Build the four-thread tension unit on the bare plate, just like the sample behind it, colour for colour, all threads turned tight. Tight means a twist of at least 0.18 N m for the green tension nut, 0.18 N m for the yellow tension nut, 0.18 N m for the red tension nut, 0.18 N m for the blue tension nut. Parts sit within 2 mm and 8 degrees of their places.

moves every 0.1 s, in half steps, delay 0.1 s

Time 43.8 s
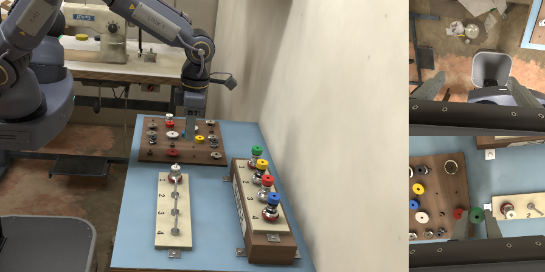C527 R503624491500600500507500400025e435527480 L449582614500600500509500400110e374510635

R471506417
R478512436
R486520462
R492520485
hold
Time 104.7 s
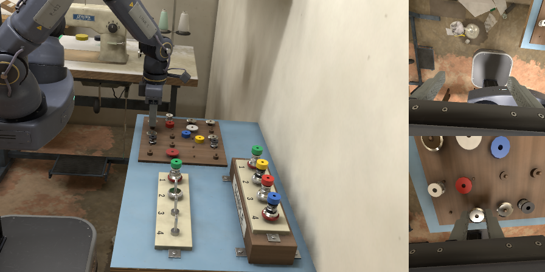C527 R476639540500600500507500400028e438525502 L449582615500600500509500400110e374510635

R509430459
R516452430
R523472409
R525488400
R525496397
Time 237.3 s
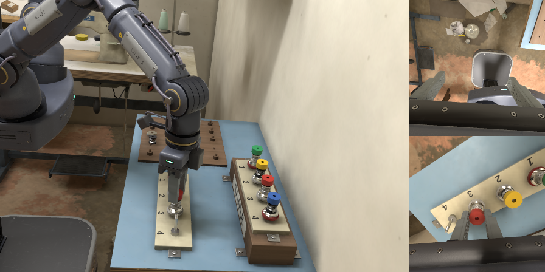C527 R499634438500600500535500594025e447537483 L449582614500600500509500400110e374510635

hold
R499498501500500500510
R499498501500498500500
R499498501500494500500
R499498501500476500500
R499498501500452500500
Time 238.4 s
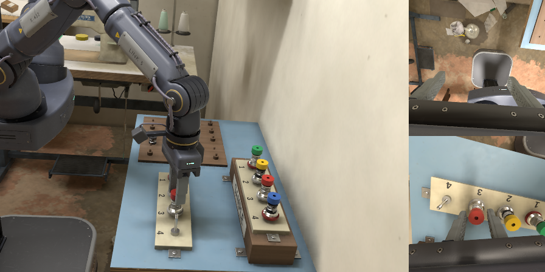C527 R499634439500600500454500589035e444536478 L449582614500600500509500400110e374510635

R497498500500388500500
R499498501500388500500
R497498500500390500500
R499498499500392500500
R499498501500390500500
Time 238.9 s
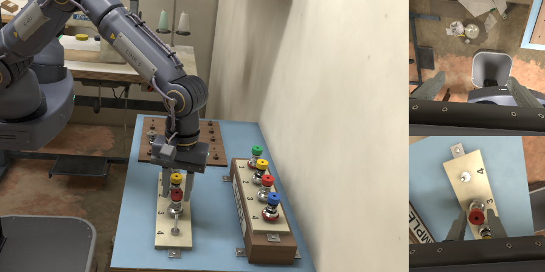C527 R499634438500600500400500507035e440536472 L449582614500600500509500400110e374510635

R499498501500388500500
R499498501500388500500
R497498500500390500500
R499498501500392500500
R499498501500390500500
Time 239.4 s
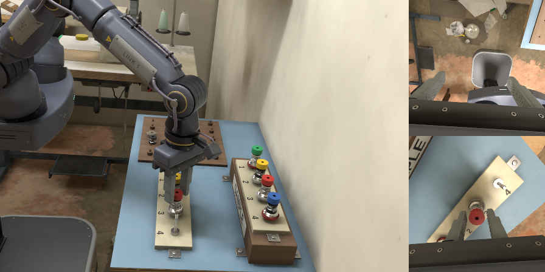C527 R499634438500600500443500418035e436536466 L449582614500600500509500400110e374510635

R499498501500390500500e486510474
R497498500500390500500
R497498500500390500500
R499498501500388500500
R499498501500390500500
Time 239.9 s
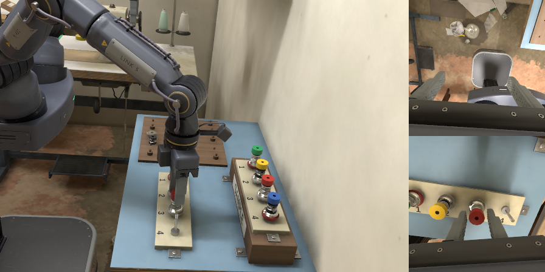C527 R499633438500600500530500405035e433538460 L449582614500600500509500400110e374510635

R497498500500388500500
R497498500500390500500
R497498503500392500500
R497498503500390500500
R499498501500388500500
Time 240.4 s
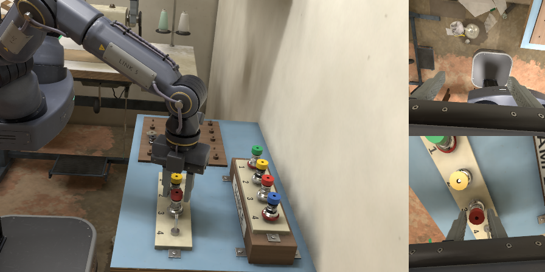C527 R499633438500600500597500475035e431541455 L449582614500600500509500400110e374510635

R497498500500392500500
R499500501500390500500
R499500501500392500500
R499498501501412499500
R497496500501438499500
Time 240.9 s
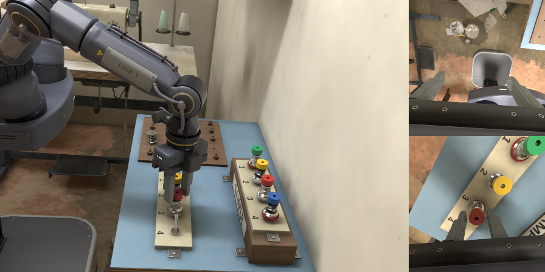C527 R499634438499600500565500576035e429544451 L449582614500600500509500400110e374510635

R497498500499468499500
hold
R499498501500498500500
hold
hold
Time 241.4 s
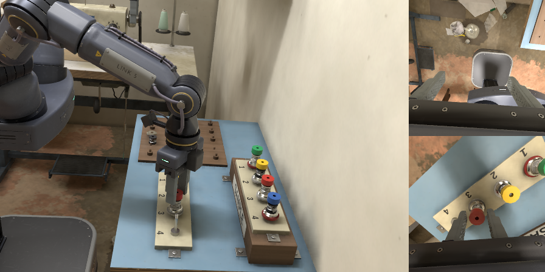C527 R499634438500600500548500588035e428544450 L449582614500600500509500400110e374510635

R497498503500502500484
R497498503500504500500
R499498501500508500500
R499496501500514500500
R499498501500536500500
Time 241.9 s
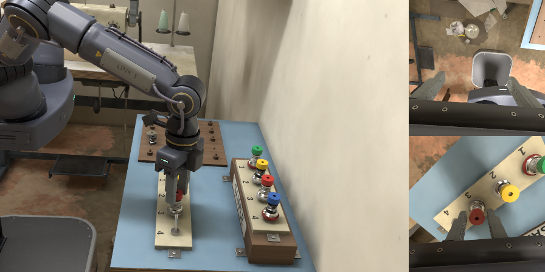C527 R499634438500600500552500586028e428544450 L449582614500600500509500400110e374510635

R499498501499560499500
R499498501499584499500e504494507
R499498501500602500493
R499498501500606500504
R499498501500608500500
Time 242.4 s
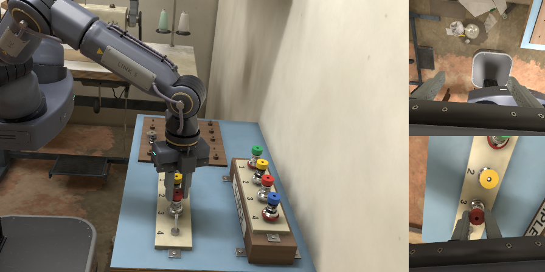C527 R499634438500600500595500532024e429543452 L449582614500600500509500400110e374510635

R499498501500608500500
R499498501500608500500
R497498500500610500500
R497498500500610500500
R497498500500608500500
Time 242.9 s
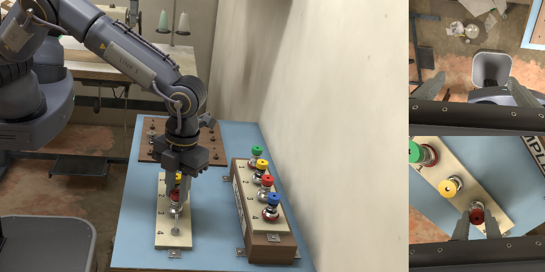C527 R499634438500600500578500437024e431540457 L449582614500600500509500400110e374510635

R499498501500608500500
R499498501500608500500
R499498501500608500500
R499498501500610500500
R499498501500608500500
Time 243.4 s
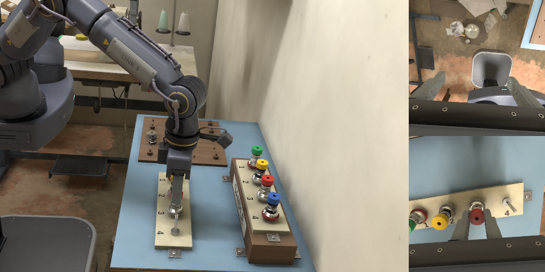C527 R499634438500600500490500401024e434538462 L449582614500600500509500400110e374510635

R499498501500610500500
R499498501500608500500
R497498500500610500500
R499498501500606500500e510498515
R499498501500606500500
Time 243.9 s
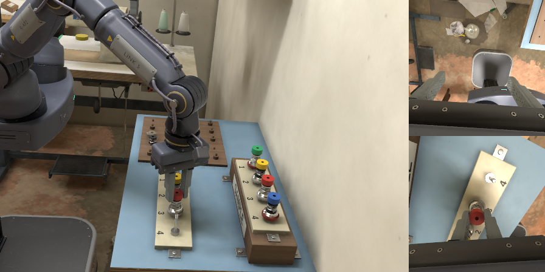C527 R499634438500600500410500456024e438536468 L449582614500600500509500400110e374510635

R499498501500608500500
R499498501500608500500
R499498501500610500500
R499498501500610500500
R499498501500610500500
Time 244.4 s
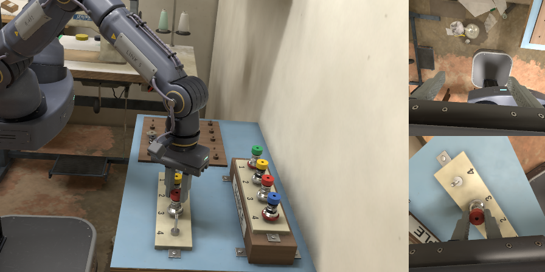C527 R499634438500600500414500551024e441536473 L449582614500600500509500400110e374510635

R499498501500610500500
R499498501500610500500
R499498501500610500500
R499498501500604500500
R499498501500588500500
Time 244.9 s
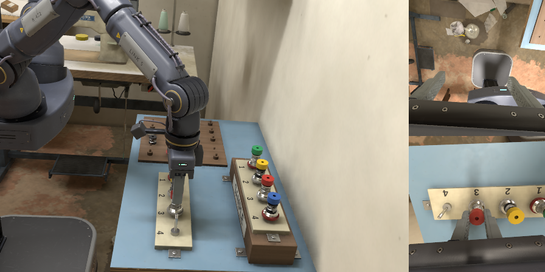C527 R499634438500600500497500600024e445537480 L449582614500600500509500400110e374510635

R499498501500564500500
R499496501500532500500
hold
R499496501500502500500
hold
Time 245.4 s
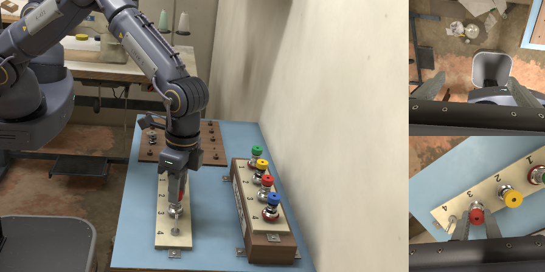C527 R499634438500600500536500593024e447537483 L449582614500600500509500400110e374510635

hold
R499496501500498500512
R499496501500492500500
R499496501500474500500
R499498501500452500500
R499498501500424500500
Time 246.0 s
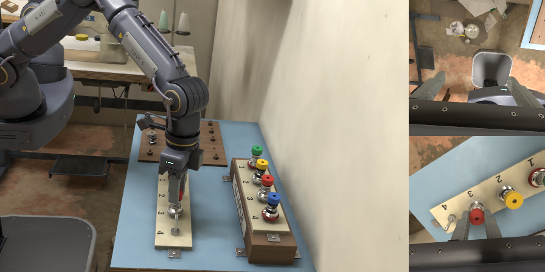C527 R499634438500600500532500595024e447537483 L449582614500600500509500400110e374510635

R497498500500402500500
R496498499500390500500
R497498500500390500500
R497498500500390500500
R499498501500390500500
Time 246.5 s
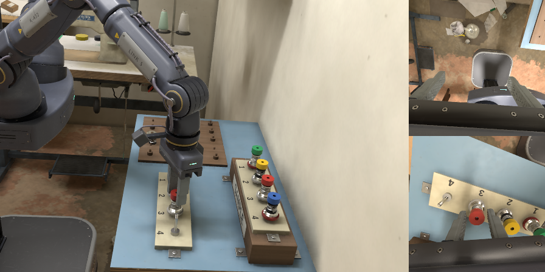C527 R499634438500600500445500583036e443536477 L449582614500600500509500400110e374510635

R499498501500388500500
R497498500500390500500
R497498500500390500500e482504469
R497498500500390500500
R497498500500390500500
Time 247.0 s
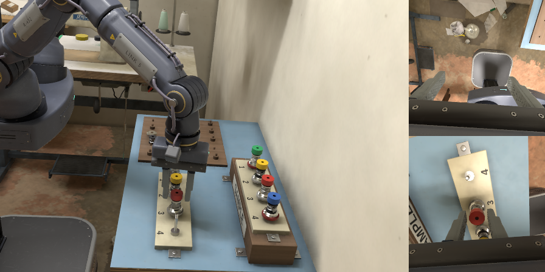C527 R499634438500600500400500496036e439536470 L449582614500600500509500400110e374510635

R499498501500388500500
R499498501500390500500
R499498501500390500500
R497498500500390500500
R497498500500390500500
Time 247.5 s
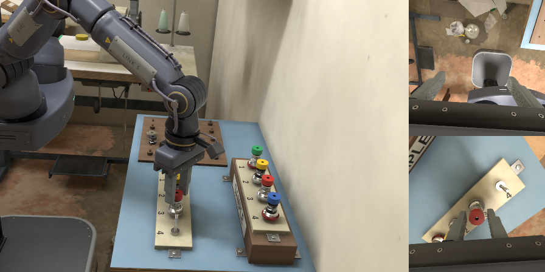C527 R499634438500600500451500413036e435537464 L449582614500600500509500400110e374510635

R499498501500388500500
R499498501500388500500
R499498501500390500500
R499498501500388500500
R497498503500390500500
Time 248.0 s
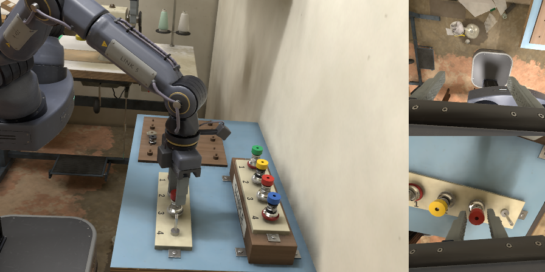C527 R499634438500600500549500413036e433539459 L449582614500600500509500400110e374510635

R497498500500392500500
R497498500500390500500
R499498501500388500500
R497498503500388500500
R499498501500390500500
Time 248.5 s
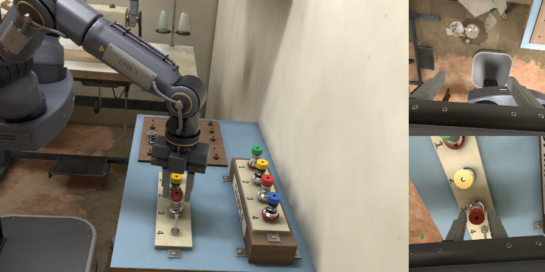C527 R499634438500600500599500486036e430541454 L449582614500600500509500400110e374510635

R499500501500388500500
R497500500500394500500
R497498500501412499500
R499496501501438499500e492510485
R499498501500466500500
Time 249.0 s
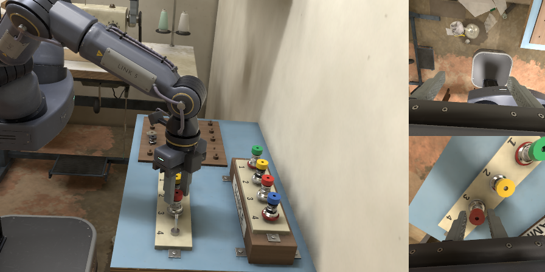C527 R499634438499600500566500576036e428544450 L449582614500600500509500400110e374510635

hold
hold
hold
R497498500499502499484
hold
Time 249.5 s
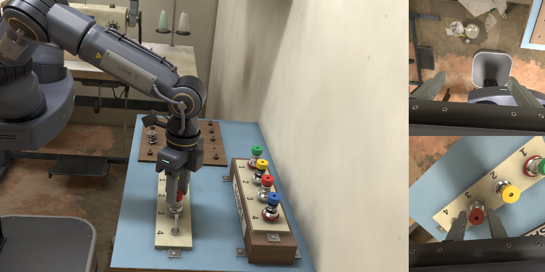C527 R499634438500600500548500588036e428545449 L449582614500600500509500400110e374510635

R497498500500506500500
R499496501500516500500
R499498501500536500500
R499498501500560500500
R499498501500580500500
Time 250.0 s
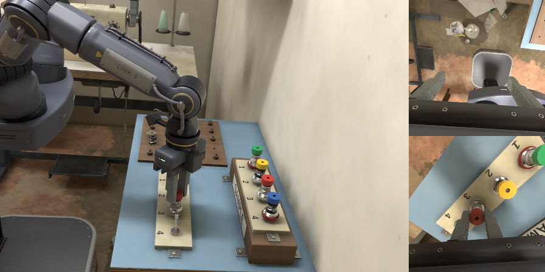C527 R499634438500600500564500577025e428544449 L449582614500600500509500400110e374510635

R499498501500594500500
R499498501500598500490
R499498501500600500500
R499498501500600500500
R499498501500600500500
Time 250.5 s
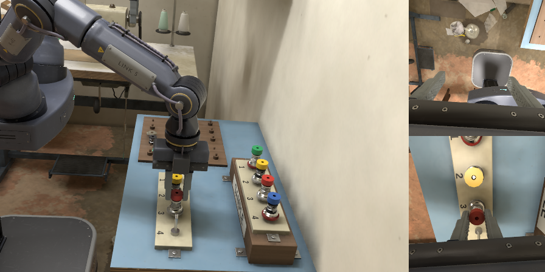C527 R499634438500600500600500500025e430542453 L449582614500600500509500400110e374510635

R499498501500598500500
R499498501500600500500
R499498501500602500500
R499498501500598500500
R499498501500598500500e507496513
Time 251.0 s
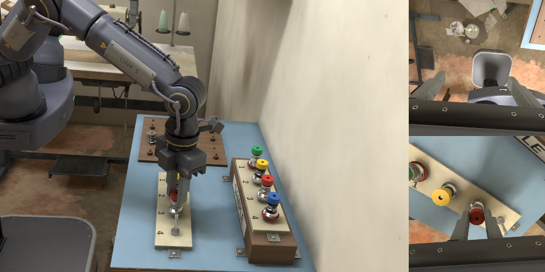C527 R499634438500600500560500420025e432539458 L449582614500600500509500400110e374510635

R499498501500598500500
R499498501500600500500
R499498501500600500500
R499498501500600500500
R499498501500598500500
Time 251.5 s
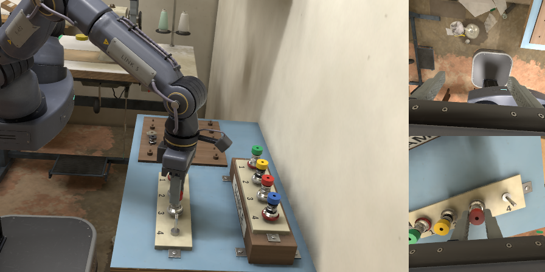C527 R499634438500600500473500404025e435537462 L449582614500600500509500400110e374510635

R499498501500592500500
R499498501500582500500
R499498501500570500500
R499498501500556500500
R499496501500540500500
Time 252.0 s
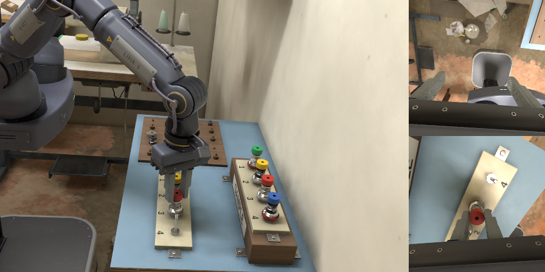C527 R499634438500600500414500448025e437536467 L449582614500600500509500400110e374510635

R499496501500526500500
R499498501500514500500
hold
hold
R499496501500502500521
hold
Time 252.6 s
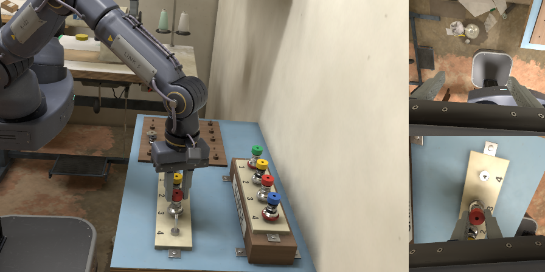C527 R499634438500600500407500463025e438536468 L449582614500600500509500400110e374510635

hold
hold
R497498500
hold
R497498500
R497484506
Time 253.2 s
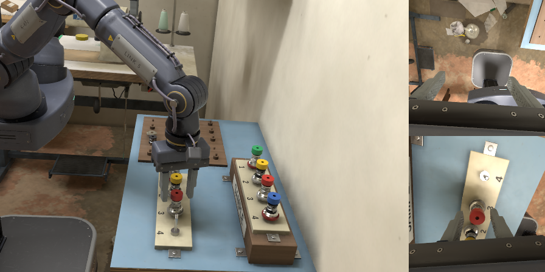C527 R499634438500600500407500464046e438536468 L449582614500600500509500400110e374510635

R496470516500498500500
R494464538500484500500
R490470560500470500500
R491480579500462500500
R490492587500462500500
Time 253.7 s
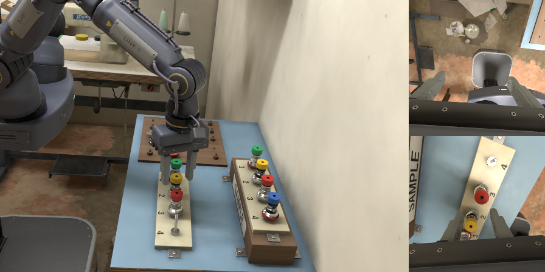C527 R499628446500600500411500453046e435531471 L449582614500600500509500400110e374510635

R490498589500462500500
R489498591500462500500
R490498589501462501500
R489498591501462501500
R490498589500464500500
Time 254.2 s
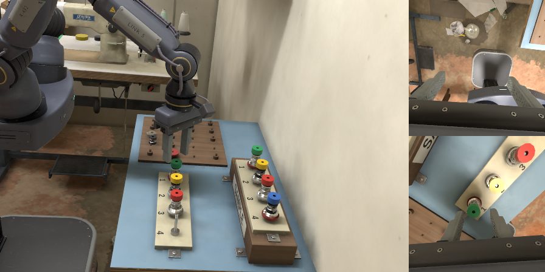C527 R496627472500600500436500423046e431525478 L449582614500600500509500400110e374510635

R490500589500464500500e499494516
R490504584500462500500
R490510581500462500500
R492516572500464500500
R492526564500462500500
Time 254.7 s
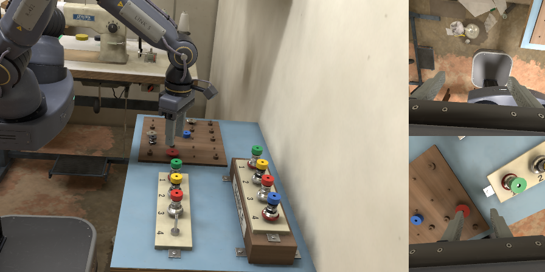C527 R494628492500600500463500407046e431523483 L449582614500600500509500400110e374510635

R494536544500462500500
R496542524501462501500
R498536511501462501500
R497526503501466499500
R497512500501480499500
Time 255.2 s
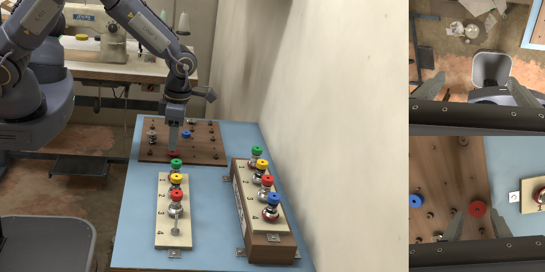C527 R493638503499600500501500400046e437527485 L449582614500600500509500400110e374510635

R497504500500492500500
hold
R499498499
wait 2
R499498499
R497498497
hold
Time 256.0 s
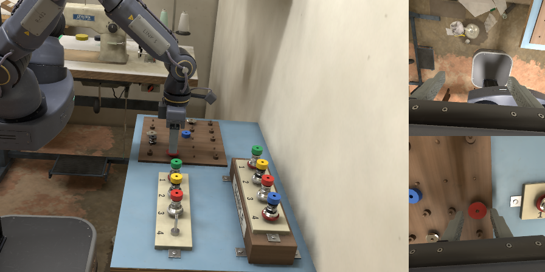C527 R493639503500600500507500400046e438528484 L449582614500600500509500400110e374510635

R499500499
hold
hold
R497510500
R497522500
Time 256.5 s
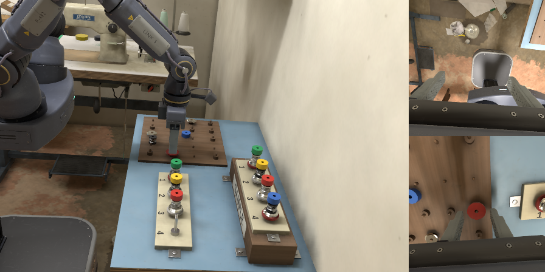C527 R493639502500600500507500400046e438528484 L449582614500600500509500400110e374510635

R499524499
R500518500
R499510501
hold
hold
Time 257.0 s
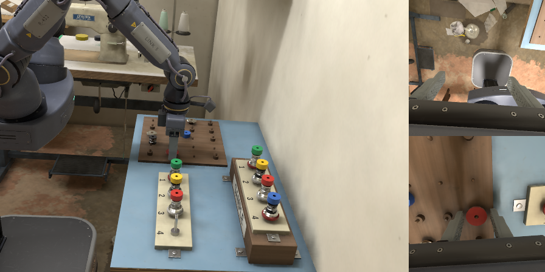C527 R493644502500600500507500400046e441530484 L449582614500600500509500400110e374510635

hold
R499498499500500500484
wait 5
R499498501500500500492
hold
R497488500
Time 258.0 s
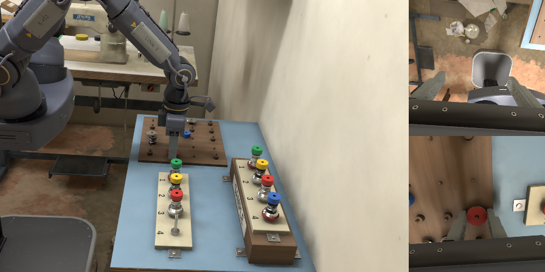C527 R493644502500600500507500400034e441530484 L449582614500600500509500400110e374510635

R497466500500500500504
R500442494
R501424484
R502426460
R504448429
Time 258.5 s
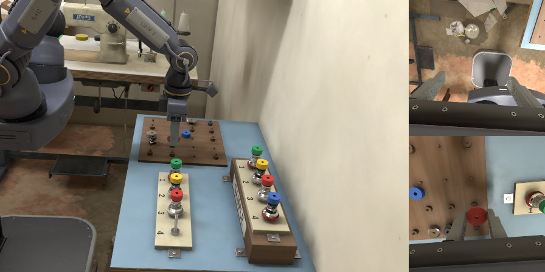C527 R494631500500600500507500400035e435526483 L449582614500600500509500400110e374510635

R506470406
R508486392
R508496389
R507498388
R507498388
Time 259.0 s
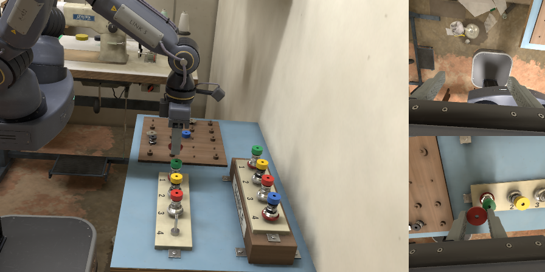C527 R496626474499600500507500400035e429525475 L449582614500600500509500400110e374510635

R508500389
R508500389
R508498389
R508498392
R508500392
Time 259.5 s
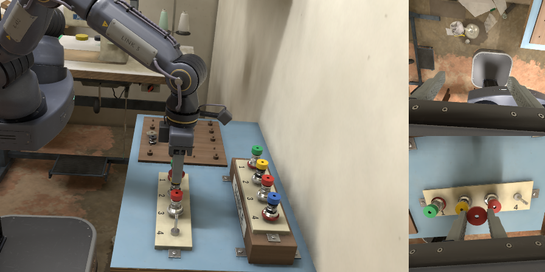C527 R498626447499600500507501400035e431532466 L449582614500600500509500400110e374510635

R507504402
R506510415
R504518440499500499500
R501526470
R500522494
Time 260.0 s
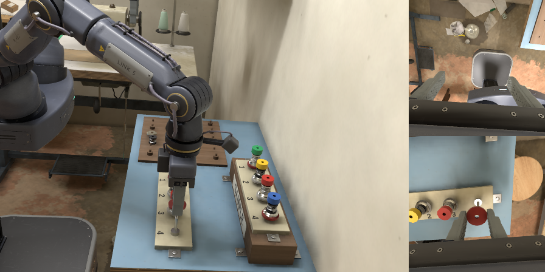C527 R500628423499600500507500400035e435543457 L449582614500600500509500400110e374510635

R499508501
hold
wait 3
R499498504
hold
hold
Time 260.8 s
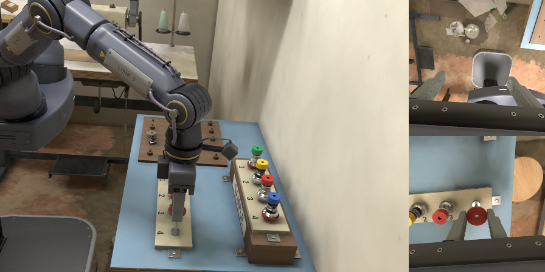C527 R500631422500600500507500400035e436545457 L449582614500600500509500400110e374510635

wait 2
R497502503
R497506503
R497508500
R497510500
R497510500
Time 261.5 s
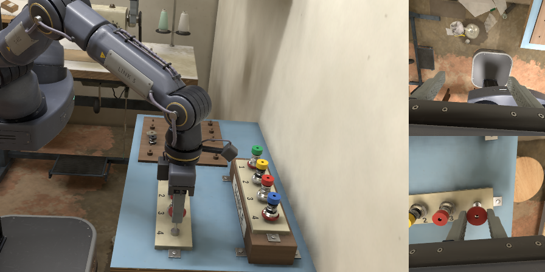C527 R500632422500600500507500400035e436545457 L449582614500600500509500400110e374510635

R497508503
R499508501
R499510501
R497510500
R497510500
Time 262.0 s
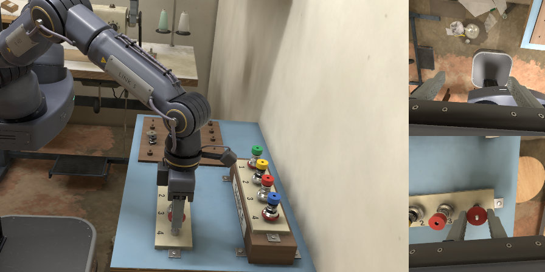C527 R500636422500600500507500400035e437546456 L449582614500600500509500400110e374510635

R499510501
R499510501
R497508503
R497508503
R499510501
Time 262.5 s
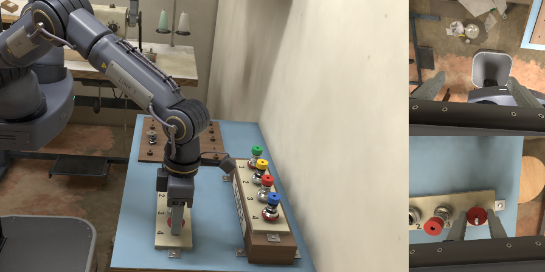C527 R500639422500600500507500400035e437547456 L449582614500600500509500400110e374510635

R499510501
R499508501
R497508500
R497510500
R499508501
